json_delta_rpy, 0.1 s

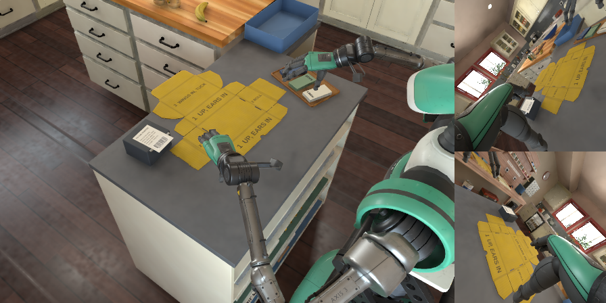R 513 -213 1056, 39 9 -91, 72 58 37, 96, tips 15 -12 123, 21 106 124, 4 106 125, -13 107 122, -28 104 102. L 519 218 1062, 41 -8 -91, -72 58 -37, 96, tips 15 12 123, 21 -106 124, 4 -106 125, -13 -107 122, -28 -104 102. Base. Camera 80 721 1871, 41 -51 -76, -78 -62 0

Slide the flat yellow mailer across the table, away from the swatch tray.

{"base": {"forward": 2.3, "left": -20.4, "turn_left": 0.2}}
